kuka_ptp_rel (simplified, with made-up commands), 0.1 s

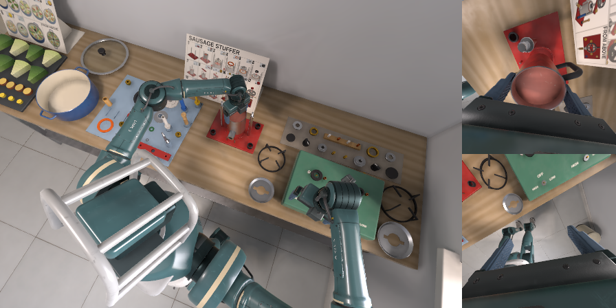R joints -8 126 28 111 -50 91 -147, 357 -323 384, 0 0 -100, 0 -100 0, 110. L joints 99 16 -108 60 -74 81 -63, 587 110 180, 0 -2 -100, 97 -26 1, 92. Torso joints 450. Base. Camera 135 -178 1081, 30 20 -93, 60 -80 2

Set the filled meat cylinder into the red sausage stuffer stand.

R: PTP_REL {A1 -0.07, A2 -0.04, A3 -0.05, A4 0.04, A5 -0.07, A6 -0.08, A7 -0.01}
L: PTP_REL {A1 -0.61, A2 -0.39, A3 -0.25, A4 -0.96, A5 -0.05, A6 -0.44, A7 -0.56}
L: GRIP(81.7)
